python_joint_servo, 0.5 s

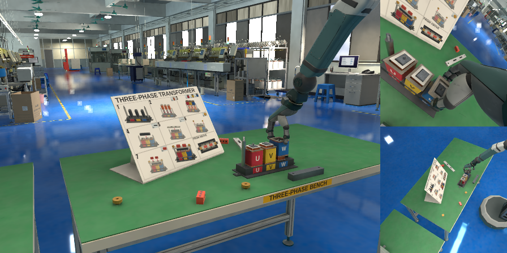R joints -8 46 102 4 8, 623 96 103, -16 6 -99, 99 3 -16, 50, tips 15 12 125, 21 77 126, 4 77 126. Torso joints 716. Base. Camera -214 882 416, 87 -44 -23, -45 -89 -1
arm.servo_j([-0.134, 0.805, 1.784, 0.063, 0.134])
arm.gripper.move(0.050)
arm.move_thumb(0.015, 0.012, 0.125)
arm.move_index(0.021, 0.077, 0.126)
arm.move_middle(0.004, 0.077, 0.126)
torso.move(0.716)
base.move(0.000, 0.000, 0.000)

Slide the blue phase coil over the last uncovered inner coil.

arm.servo_j([-0.135, 0.846, 1.771, 0.033, 0.134])
arm.gripper.move(0.035)
arm.move_thumb(0.015, 0.033, 0.122)
arm.move_index(0.022, 0.064, 0.124)
arm.move_middle(0.004, 0.068, 0.123)
